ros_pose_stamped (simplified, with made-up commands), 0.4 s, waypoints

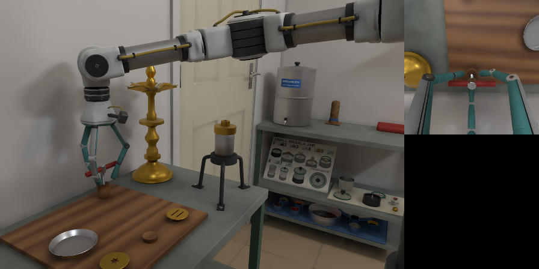R 707 27 69, 0 -1 -100, 45 89 0, 41, tips 0 -27 199, 23 14 199, -24 13 199. Camera 78 528 400, 52 -81 -27, -84 -55 2
pose: {position: {x: 0.7073, y: 0.0273, z: 0.0686}, orientation: {x: 0.232, y: 0.973, z: -0.003, w: 0.003}}
gripper: {position: 0.0412}
thumb: {thumb_x: 0.0000, thumb_y: -0.0266, thumb_z: 0.1994}
index: {index_x: 0.0234, index_y: 0.0139, index_z: 0.1992}
middle: {middle_x: -0.0236, middle_y: 0.0134, middle_z: 0.1993}

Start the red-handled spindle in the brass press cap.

pose: {position: {x: 0.7070, y: 0.0268, z: 0.0694}, orientation: {x: 0.236, y: 0.972, z: 0.001, w: 0.001}}
gripper: {position: 0.0287}
thumb: {thumb_x: 0.0000, thumb_y: -0.0188, thumb_z: 0.1994}
index: {index_x: 0.0175, index_y: 0.0106, index_z: 0.1992}
middle: {middle_x: -0.0176, middle_y: 0.0103, middle_z: 0.1993}
